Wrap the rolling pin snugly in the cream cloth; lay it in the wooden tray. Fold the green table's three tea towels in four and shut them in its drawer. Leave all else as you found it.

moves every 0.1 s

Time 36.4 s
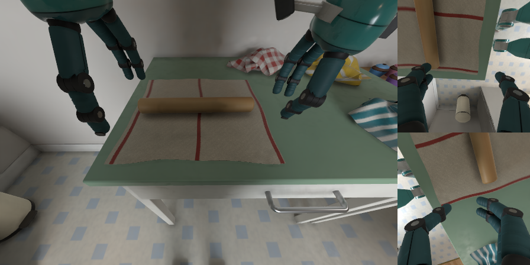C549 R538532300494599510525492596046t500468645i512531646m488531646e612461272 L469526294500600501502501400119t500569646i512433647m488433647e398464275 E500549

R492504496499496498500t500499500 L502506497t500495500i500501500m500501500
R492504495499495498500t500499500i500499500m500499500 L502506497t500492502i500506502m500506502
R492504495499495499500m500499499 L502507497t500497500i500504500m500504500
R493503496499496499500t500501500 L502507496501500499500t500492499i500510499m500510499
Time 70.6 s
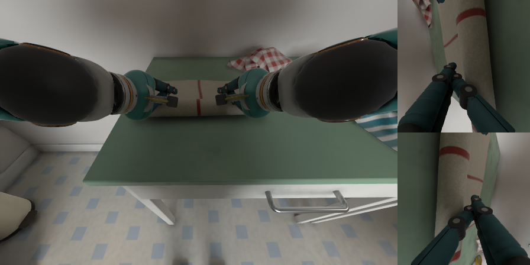C549 R518548325473558577481419555000t500521643i512522658m488523658e603487273 L477549324523559577483581444000t500478643i512477658m488477658e394492265 E500549

Rt500518487m500486498
Rt500518487 Li500512499m500513497
R500501500t500517488 Lt500486491m500513497
Li500513498m500513496
Rt500516489 Lt500487490
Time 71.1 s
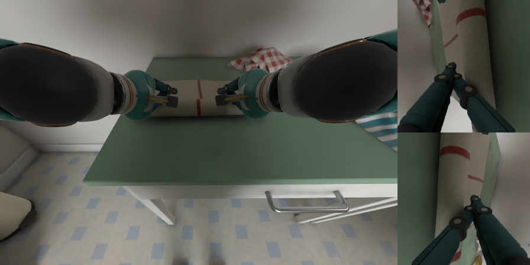C549 R518549325473558577481419555000t500520644i512521658m488521658e603487273 L477549324523559577483581444000t500478643i512477658m488479657e394492265 E500549

Rt500518487 Lt500485490m500511496
Rm500488498 Lt500487491m500505498
Lt500485490m500506499
R500500497t500520485 L500500498t500487491
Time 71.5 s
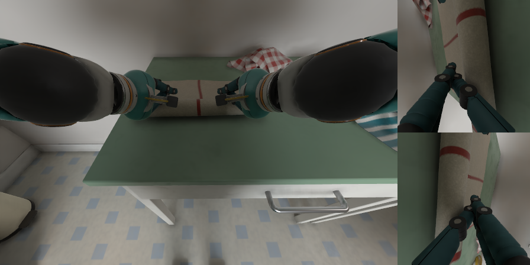C549 R518549325473558577481419555000t500520644i512521658m488521658e603487273 L477549324523559577483581444000t500477643i512477658m488480656e394492265 E500549

R500500493t500523483 L500499494t500485489m500507499
R500500491t500522484 L500499491t500487490m500507499
R500499491 L500499490t500488491i500513497m500507500
R500499491t500517488 L500500490t500487491i500512497e499500499
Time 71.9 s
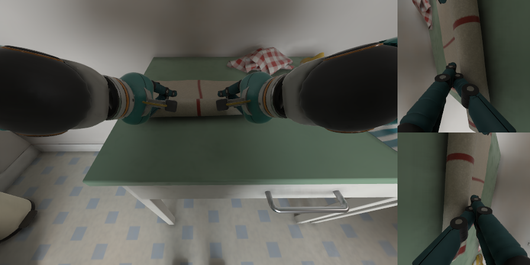C549 R518548321473558577481419555000t500521644i512521658m488522658e604488272 L477549320523559578483581444000t500478643i512478658m488480657e394493264 E500549

R500500491 L500500491t500484489i500512497m500506500
R500500490t500515490i500488497e500500500 L500500491t500482487i500512497
R500499490t500518488 L500500490t500486490i500511498
R500500490t500517489i500486498 L500499490t500488491i500513498m500508499
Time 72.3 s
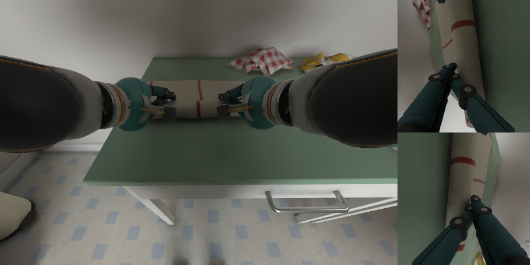C549 R518548317473558577481419555000t500520644i512521658m488521658e605488271 L478549316523559577483581444000t500476642i512478657m488477658e393493264 E500549

R500500490t500518488i500485497 L500499490i500513498
R500501490t500517489i500484496 L500500490t500487491
R500501490t500518488i500482496 L501501490i500514498m500508499
R500502492t500515490i500480495 L500501492t500486490i500517498
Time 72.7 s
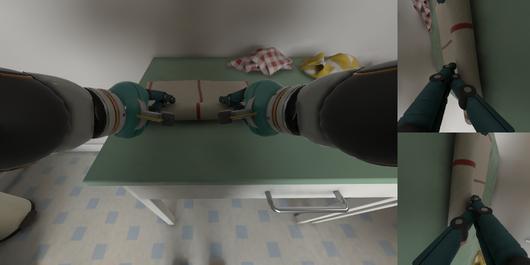C549 R518547313473558577481418555000t500521644i512522658m488521658e605490270 L478548312523558578483581444000t500476642i512477657m488477657e393494262 E500549

R500502496t500517488i500479495 Lt500487491i500519497m500509499
Rt500516489i500478494 Li500521496
Ri500478494
Rt500517488i500476493 Li500522496m500508499
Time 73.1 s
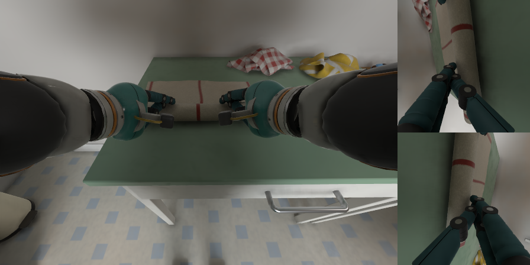C549 R518547312473558577481418555000t500522643i512520657m488522658e605490270 L478548311524558578483581444000t500476642i512478658m488477658e392495262 E500549

Rt500515489i500475493
Ri500473492 Li500523495
Rt500517488i500472492 Li500527494
Rt500516489i500471491 L500502501i500529493
R501504503i500470491 L500503505m500508499
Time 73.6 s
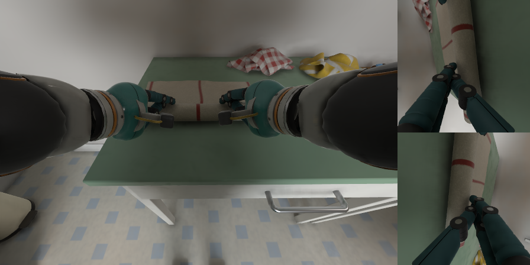C549 R518547312473557577481418554000t500522643i512519656m488522658e605490270 L478548311524558578484581444000t500476642i512478658m488477657e392495262 E500549

R501505508i500469490 L499503510i500530492
R501505511t500515490i500468490 L499503513i500531491e503495505
R501505512t500516489i500467490 L499503513i500531491m500508499e503495505
R501504512t500515490 L500503512e503496504
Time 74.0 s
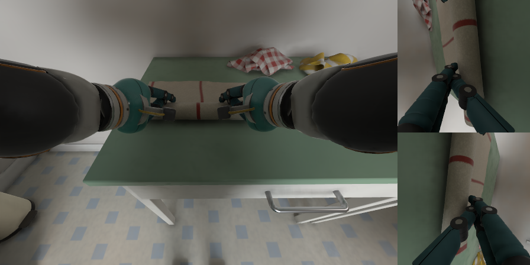C549 R518548316473558577481419555000t500521644i512515656m488522658e605489271 L478549316523559578483581444000t500477642i512482657m488478657e393493263 E500549

R500502512i500469490 L500501512i500530491m500508499
R499500512i500480495 L500500512i500522494
R500501512t500517488i500493499e497495505 L500501512i500509498
R500501512t500516489i500495499e497494505 L500501512i500505499
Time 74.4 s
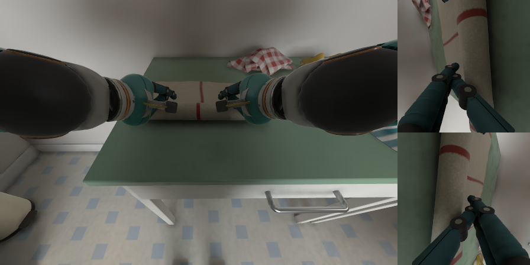C549 R518549322473558577481419555000t500521644i512517657m488521657e604488272 L477549321523559578483581444000t500477642i512482657m488478657e394492265 E500549

R500501512t500518488i500494499 L500501512t500487491i500504499
R500501513t500515489i500495500m500489497 L500500513t500488491i500505498
R500502514t500515490 L500502514m500508499
R500501515t500514491i500495500m500489496 L500502515i500507498m500508499
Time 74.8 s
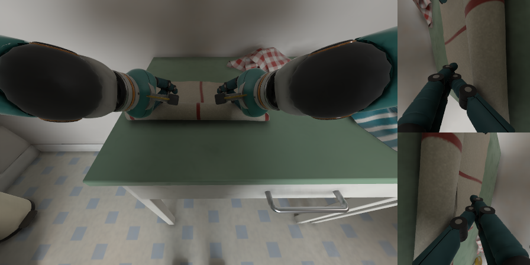C549 R518549328473558577481419555000t500522643i512521658m488519657e603487273 L477550327523559578483581444000t500476642i512480656m488477657e395491266 E500549

R499501514i500491499m500495498 L500501514t500488491m500507499
R500501514i500489499m500494498 L500501514t500487490e504495505
R500500515t500512491i500488498m500494499 L500501514i500506500
R500500515 L500501515
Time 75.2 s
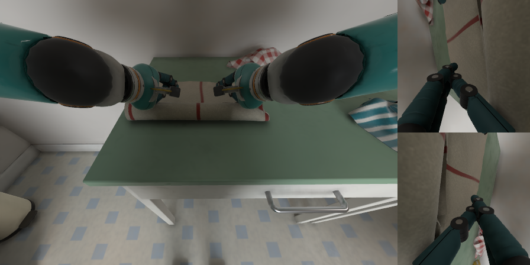C549 R518549334473558577481419555000t500523642i512522658m488519656e601486274 L477550333524559578484581444000t500475641i512480656m488477657e397490268 E500549

R500502514t500511492i500490498m500494500 L500502515t500488489i500506500
R500501514t500513491i500490499m500494500e495496505 L500501515i500506500
R500501514t500514490i500491499m500493500 L500500514t500487488i500505500m500507500
R500501514t500513491i500492499m500495500 L500500514t500487488
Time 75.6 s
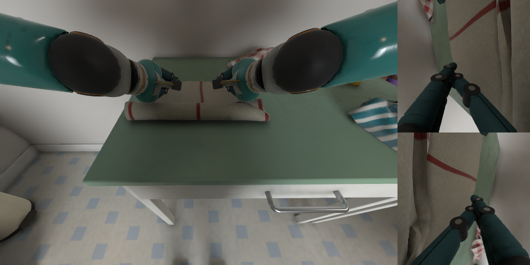C549 R518550341473558577481419555000t500523643i512522658m488520657e599485276 L477550340524559578484581444000t500476641i512478657m488477658e399489270 E500549

R500501515t500512492i500489499m500496500 L499501514t500486487i500504500m500506500
R500501515t500511492m500496500 L500501514t500486486i500503500m500507499
R500501515i500490498m500494499 L500501515500500501500t500486487i500506499m500509499
R500501514t500511493i500491497m500492499 L500501515t500486487i500506499m500510499e507495506
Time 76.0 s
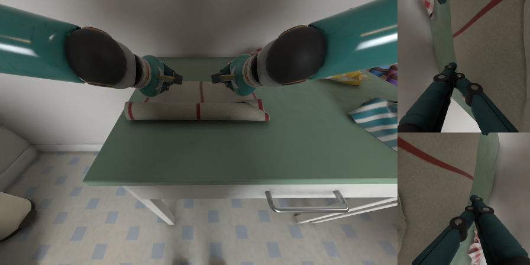C549 R518550347473558577481419555000t500522643i512520658m488522658e597484278 L477551346523559578483581444000t500478641i512479658m488477658e401489272 E500549

R500500514t500512492i500493498m500490499 L500501514t500484486e506495505
R500500515t500511491i500498500 L500501514i500505500e506498504
R500501514t500510493i500497500m500491499 L499501514t500485487i500506499e506499504
R500501508i500496500 L500501509t500486489e503499503
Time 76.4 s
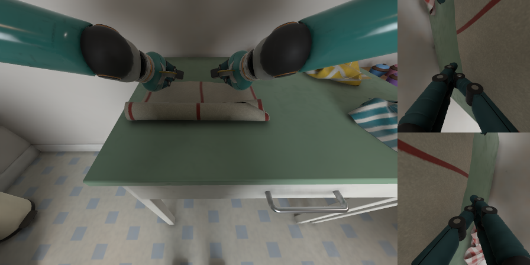C549 R517550354473559577481419555000t500522643i512521657m488521658e594484279 L477551353523559578483581444000t500478641i512480657m488478658e404487274 E500549

Rt500512491i500497500 Li500501500e501499501
Rt500511492 Li500506499
Rt500512492i500498500m500492498 Lt500486488
R500500499t500511492i500495499m500492498 L500500498t500489491i500507499
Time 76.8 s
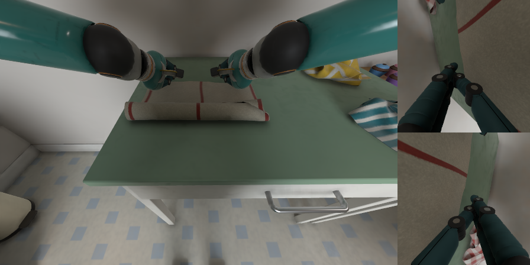C549 R517550354473558577481419555000t500522643i512522658m488521658e594484279 L477551353523559578483581444000t500478642i512480657m488478658e404487274 E500549

R500495494i500494499m500492497 L500494494t500486488m500508499
R500487488t500511492 L499487489t500489491
R500484486i500494499e508488499 L499484486t500487488i500505500
R500485485t500511492i500493499e508489499 L500485484t500486487
